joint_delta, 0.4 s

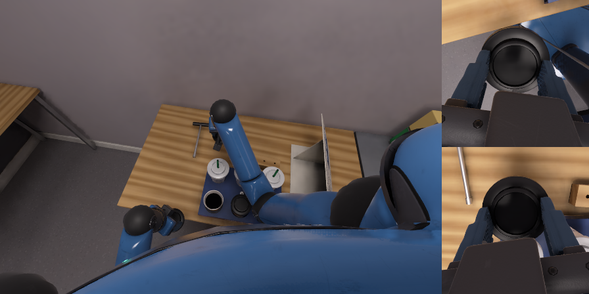R joints -15 11 114 -10 -109 26, 523 -131 232, 31 -8 -95, -26 -97 0, 58. L joints -20 -32 139 5 -97 -28, 252 129 150, 13 -15 -98, -76 -65 0, 58. Torso joints 775. Base. Head -14 60. Camera 95 -17 884, 48 -12 -87, -25 -97 0

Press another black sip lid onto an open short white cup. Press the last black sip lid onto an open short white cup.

R500501499500500500494 L501501499500499499493 B509511390
